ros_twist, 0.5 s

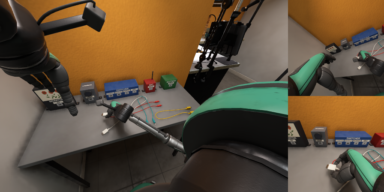R 507 -144 63, 38 44 -81, 78 -63 3, 7, tips 16 32 124, 16 61 125, 7 45 63, -10 43 56, -22 42 51. L 363 -32 362, 0 0 -100, -100 0 0, 96, tips 15 12 123, 21 -106 124, 4 -106 125, -13 -107 122, -28 -104 102. Base. Head -39 39. Camera 88 -54 549, 57 -49 -67, -63 -78 3

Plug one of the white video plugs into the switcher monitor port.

right_twist: {linear: {x: 0.019, y: -0.053, z: 0.003}, angular: {x: 0.05, y: -0.05, z: -0.70}}
right_gripper: {position: 0.000}
right_thumb: {thumb_x: -0.004, thumb_y: -0.026, thumb_z: 0.012}
right_index: {index_x: -0.005, index_y: 0.028, index_z: 0.014}
right_middle: {middle_x: 0.000, middle_y: 0.000, middle_z: 0.000}
right_ring: {ring_x: 0.000, ring_y: -0.001, ring_z: -0.002}
right_little: {little_x: 0.000, little_y: 0.000, little_z: 0.000}
left_twist: {linear: {x: 0.000, y: 0.000, z: 0.000}, angular: {x: 0.00, y: 0.00, z: 0.00}}
left_gripper: {position: 0.096}
left_thumb: {thumb_x: 0.000, thumb_y: 0.000, thumb_z: 0.000}
left_index: {index_x: 0.000, index_y: 0.000, index_z: 0.000}
left_middle: {middle_x: 0.000, middle_y: 0.000, middle_z: 0.000}
left_ring: {ring_x: 0.000, ring_y: 0.000, ring_z: 0.000}
left_little: {little_x: 0.000, little_y: 0.000, little_z: 0.000}
cmd_vel: {linear: {x: 0.000, y: 0.000}, angular: {z: 0.000}}
head: {pan: 0.00, tilt: 0.00}
